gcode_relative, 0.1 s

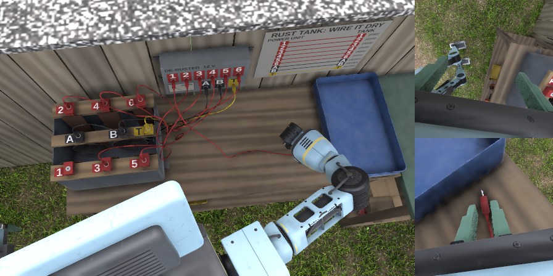R 238 -695 793, -45 -46 -77, -72 69 1, 22. L 356 317 1100, 0 -1 -100, 93 -36 0, 110. Base. Camera 123 -149 2075, 28 -15 -95, -45 -89 1

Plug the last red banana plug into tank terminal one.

T1 G91 G1 X-1.0 Y-1.1 Z-4.5
